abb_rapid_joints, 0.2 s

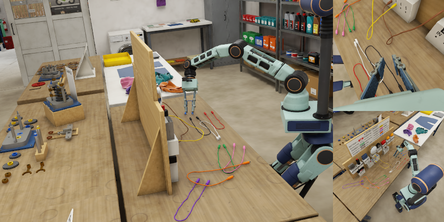R joints 19 56 -7 59 38 84 -124, 631 -83 116, -1 58 -82, 100 1 0, 28. Torso joints 293. Base. Camera 286 1905 855, 22 -91 -34, -97 -20 -10
MoveAbsJ [18.7,56.3,-6.9,58.6,37.7,83.7,-124.4], vmax, fine, tool0;
g_MoveTo 27.7;
Set_torso [293.2];
Set_base [0.0,0.0,0.0];

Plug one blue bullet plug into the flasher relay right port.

MoveAbsJ [20.2,61.3,-6.9,51.6,36.0,87.8,-127.7], vmax, fine, tool0;
